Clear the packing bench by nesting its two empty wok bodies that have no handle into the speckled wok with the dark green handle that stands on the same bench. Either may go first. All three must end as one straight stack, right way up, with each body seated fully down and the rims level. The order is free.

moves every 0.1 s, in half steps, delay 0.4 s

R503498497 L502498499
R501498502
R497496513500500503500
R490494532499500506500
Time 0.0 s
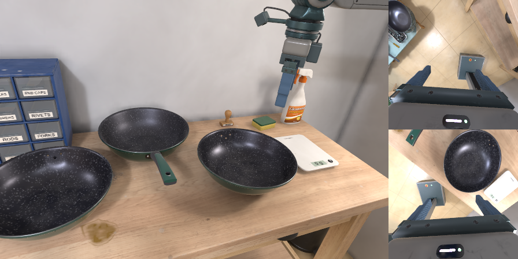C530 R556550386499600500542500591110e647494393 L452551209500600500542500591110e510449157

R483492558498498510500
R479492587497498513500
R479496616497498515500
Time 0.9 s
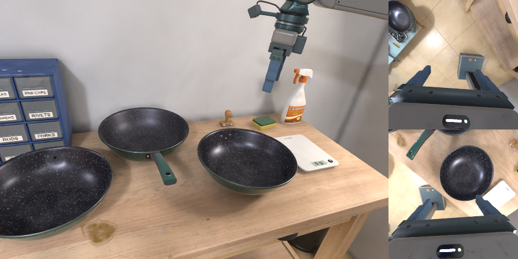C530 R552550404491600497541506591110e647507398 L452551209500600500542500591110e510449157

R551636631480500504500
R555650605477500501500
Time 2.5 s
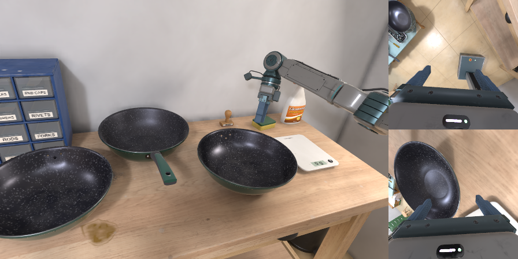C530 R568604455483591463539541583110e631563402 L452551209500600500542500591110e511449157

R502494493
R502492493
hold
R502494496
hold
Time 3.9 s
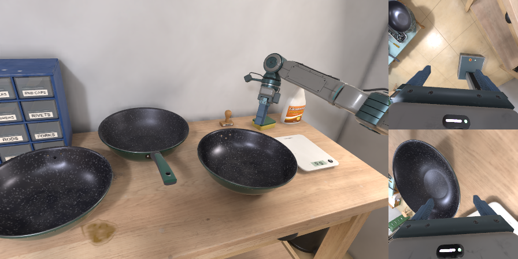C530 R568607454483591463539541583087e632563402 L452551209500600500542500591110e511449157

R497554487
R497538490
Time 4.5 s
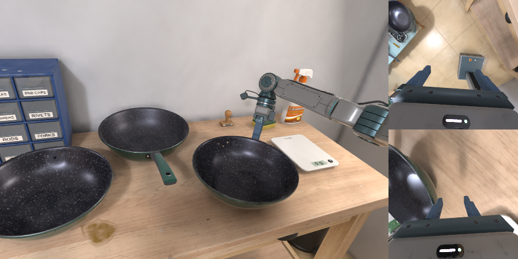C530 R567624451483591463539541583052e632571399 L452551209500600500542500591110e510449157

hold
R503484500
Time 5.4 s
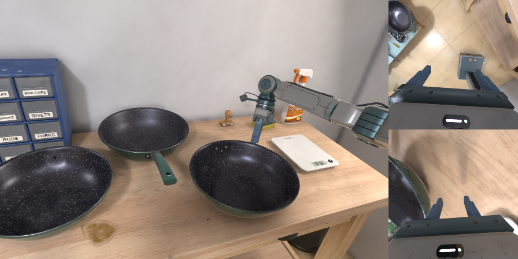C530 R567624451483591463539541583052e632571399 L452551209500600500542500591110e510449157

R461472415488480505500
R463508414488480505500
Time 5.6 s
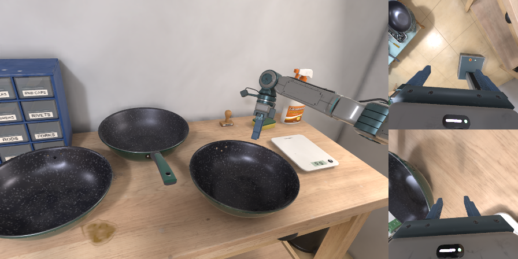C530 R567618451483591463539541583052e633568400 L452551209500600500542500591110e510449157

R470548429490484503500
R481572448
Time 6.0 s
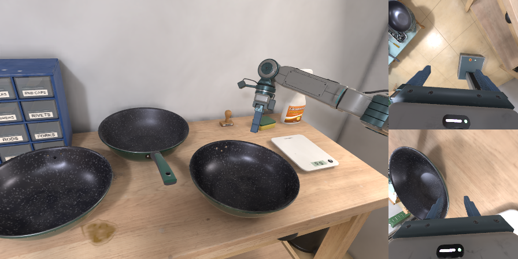C530 R561608442484590459533544583052e635563401 L452551209500600500542500591110e510449157

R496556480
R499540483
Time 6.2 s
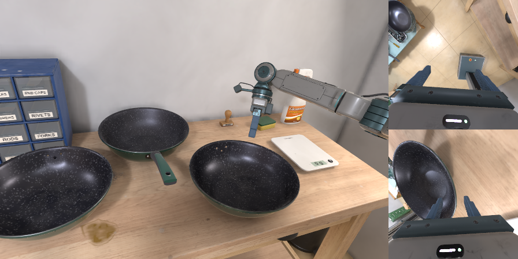C530 R558611435485588456528547584052e635566400 L452551209500600500542500591110e510449157

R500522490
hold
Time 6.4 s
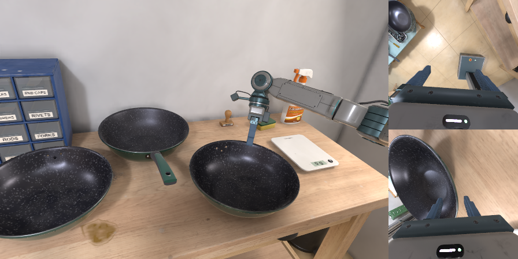C530 R557617432486588454527548583052e634571398 L452551209500600500542500591110e510449157

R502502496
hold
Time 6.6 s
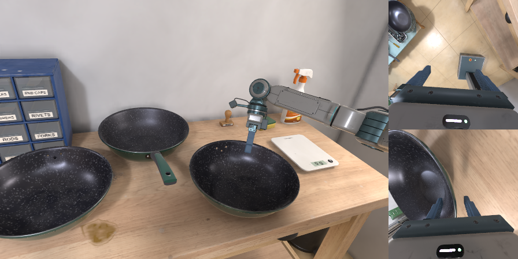C530 R557623431486587454526549583052e633574397 L452551209500600500542500591110e511449157

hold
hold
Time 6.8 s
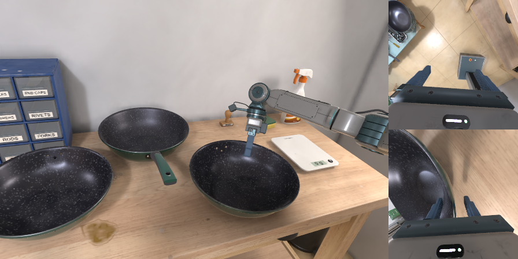C530 R556626430485587454526549583052e633576396 L452551209500600500542500591110e511449157

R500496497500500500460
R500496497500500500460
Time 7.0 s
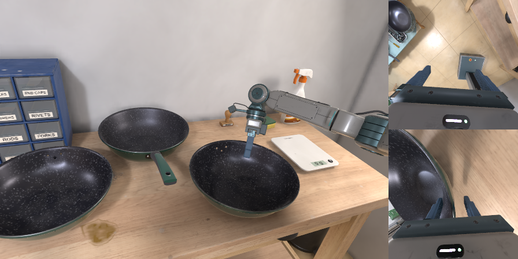C530 R556626430485587454526549583052e633576396 L452551209500600500542500591110e511449157

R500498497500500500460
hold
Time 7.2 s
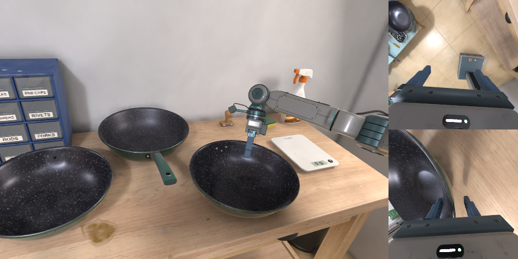C530 R556626430486587454526549583052e634576396 L452551209500600500542500591110e511449157

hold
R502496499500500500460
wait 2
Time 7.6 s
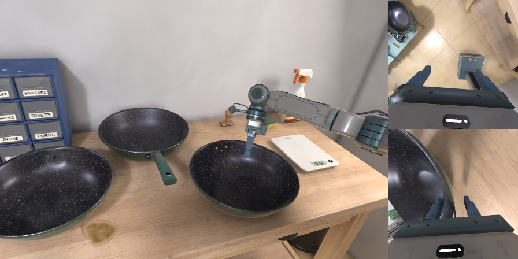C530 R556626430486587454526549583050e633576396 L452551209500600500542500591110e511449157

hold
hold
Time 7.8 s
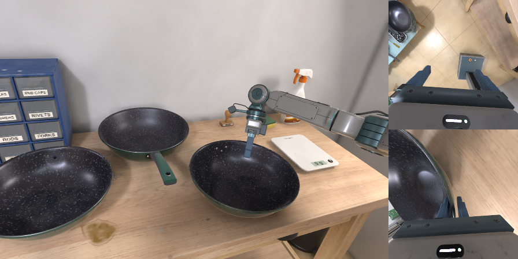C530 R556626430486587453526549583012e633576396 L452551209500600500542500591110e511449157

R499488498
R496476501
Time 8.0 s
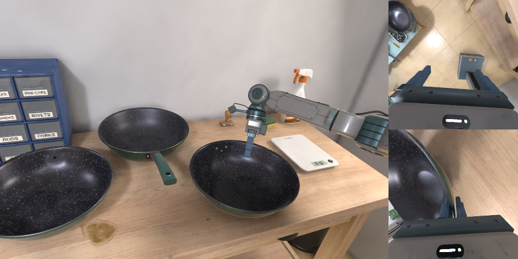C530 R556626430486587453526549583009e633576396 L452551209500600500542500591110e511449157

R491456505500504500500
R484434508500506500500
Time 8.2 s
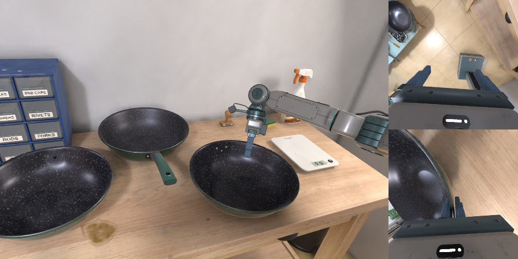C530 R556626430485587454526549583008e633576396 L452551209500600500542500591110e511449157

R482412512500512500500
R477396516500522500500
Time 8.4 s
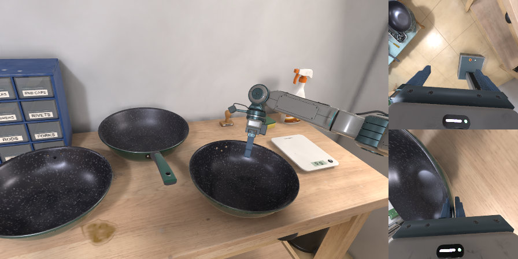C530 R556626430486587454526548584008e633576396 L452551209500600500542500591110e511449157

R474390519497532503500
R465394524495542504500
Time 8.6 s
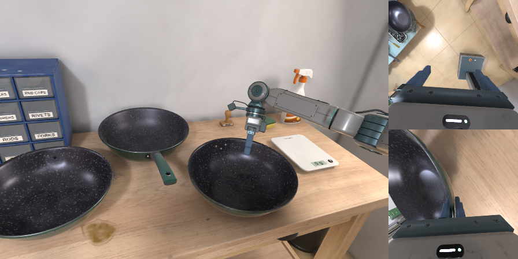C530 R555623430486588454527548583009e633576397 L452551209500600500542500591110e511449157

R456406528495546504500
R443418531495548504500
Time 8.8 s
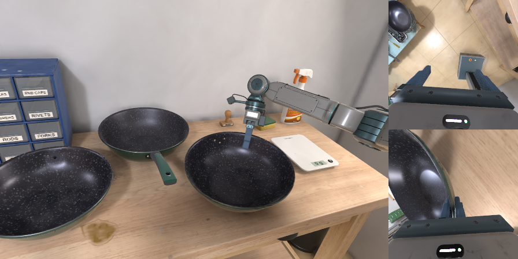C530 R554617432485589457530546584009e632573398 L452551209500600500542500591110e511449157

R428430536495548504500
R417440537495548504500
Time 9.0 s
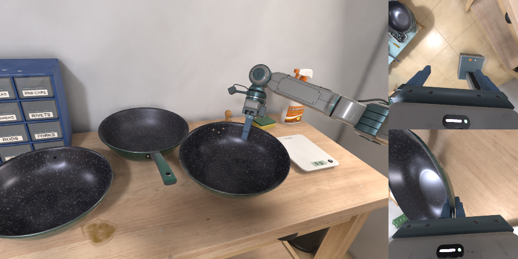C530 R551609434481589459538545580009e633569400 L452551209500600500542500591110e511449157

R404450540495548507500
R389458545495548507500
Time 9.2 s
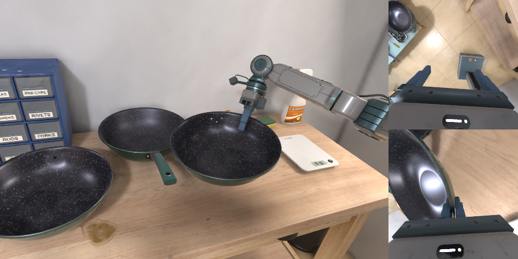C530 R548602437475589462549545575009e632567401 L452551209500600500542500591110e511449157

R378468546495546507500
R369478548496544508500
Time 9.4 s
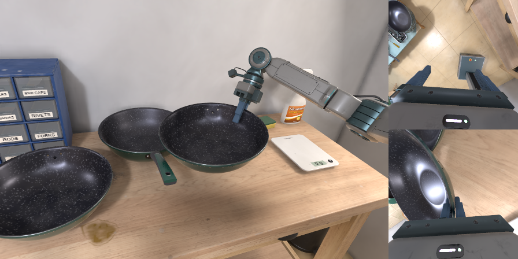C530 R542597440471589466559545567009e627568401 L452551209500600500542500591110e511449157

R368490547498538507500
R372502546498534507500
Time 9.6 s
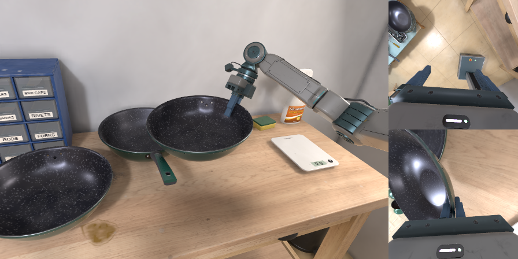C530 R535594444466589471568545558009e619572402 L452551209500600500542500591110e511449157

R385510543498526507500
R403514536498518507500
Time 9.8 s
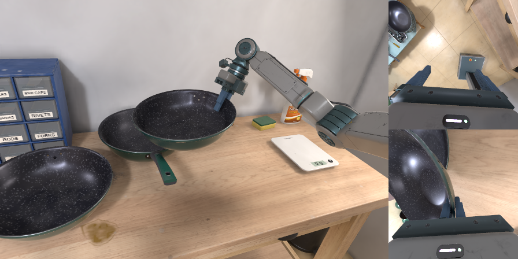C530 R525592448463589475575545549009e608575402 L452551209500600500542500591110e511449157

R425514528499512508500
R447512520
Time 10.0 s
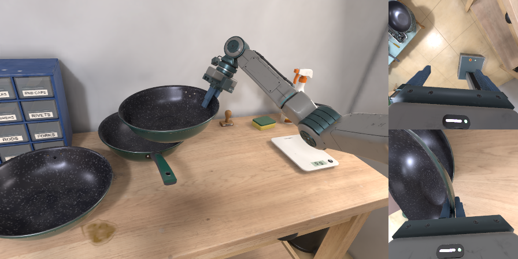C530 R515592453460589480580545540009e595576401 L452551209500600500542500591110e511449157

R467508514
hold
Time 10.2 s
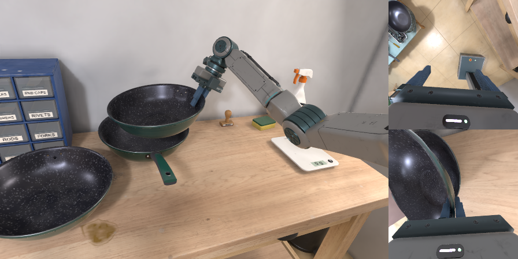C530 R505593457459589483583545533009e584575399 L451551209500600500542500591110e511449157

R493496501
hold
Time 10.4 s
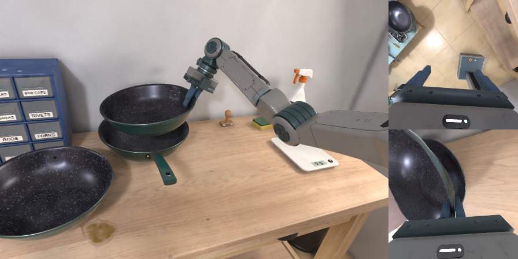C530 R499595459458589484584545530009e576573398 L451551209500600500542500591110e511449157

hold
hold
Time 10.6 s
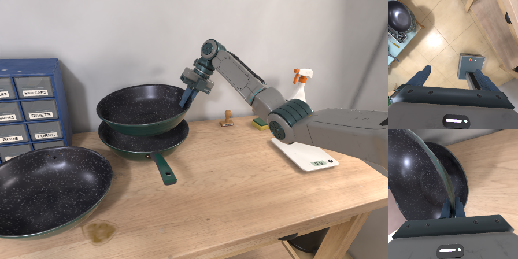C530 R497597460458589484584545531009e572571398 L452551209500600500542500591110e511449157

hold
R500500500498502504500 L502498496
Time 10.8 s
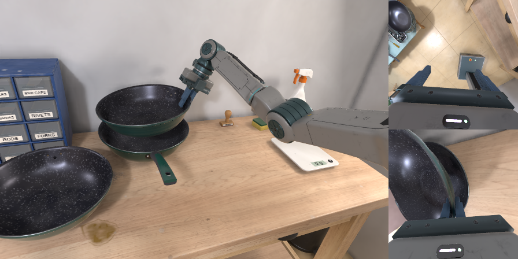C530 R496597460458589484584545531009e571571398 L452551209500600500542500591110e511449157

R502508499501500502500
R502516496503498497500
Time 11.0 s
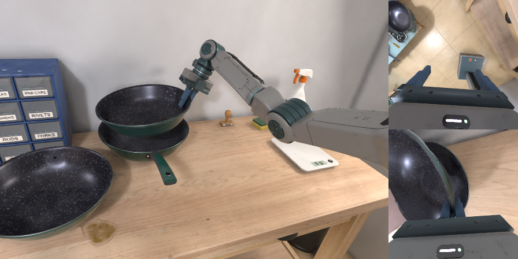C530 R496597460458589484583545531009e571571398 L452551209500600500542500591110e511449157

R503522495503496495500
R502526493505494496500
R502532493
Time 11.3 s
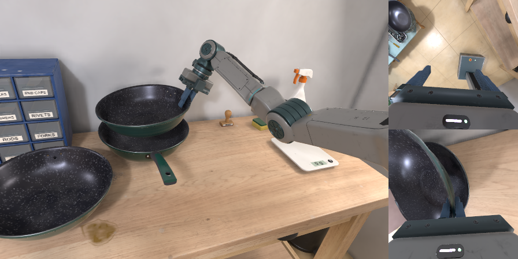C530 R496597460458589484583545532009e571571398 L452551209500600500542500591110e511449157

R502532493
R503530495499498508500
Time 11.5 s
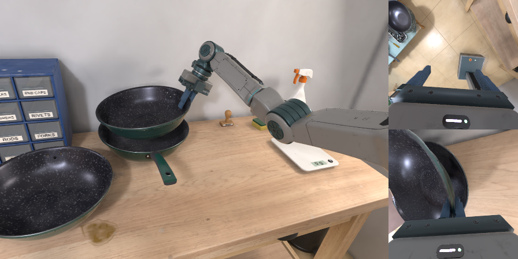C530 R496599461460590485584543533009e570571397 L452551209500600500542500591110e511449157

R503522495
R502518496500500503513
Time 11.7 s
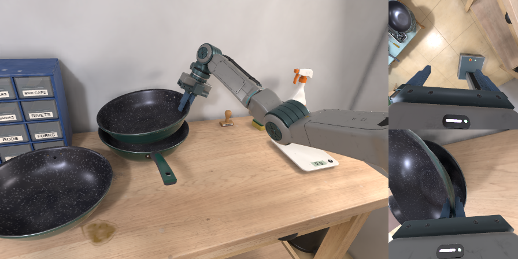C530 R496602461463592486585539534009e569572397 L451551209500600500542500591110e511449157

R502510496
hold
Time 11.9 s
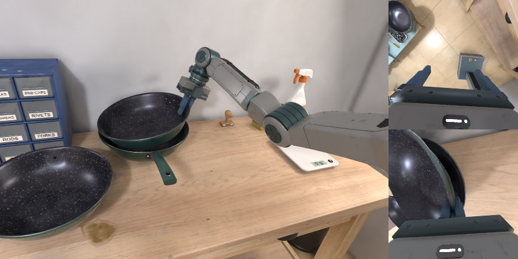C530 R496605460464592487585538536009e569573396 L451551209500600500542500591110e511449157

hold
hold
